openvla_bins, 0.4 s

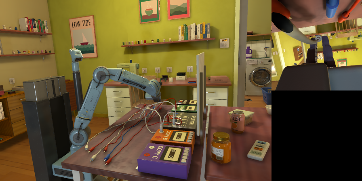R 165 70 1419, 30 47 83, -94 3 33, 11. Base. Camera 392, -7 -98 -19

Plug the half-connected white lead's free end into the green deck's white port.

130 95 100 73 110 122 0 128 128 128
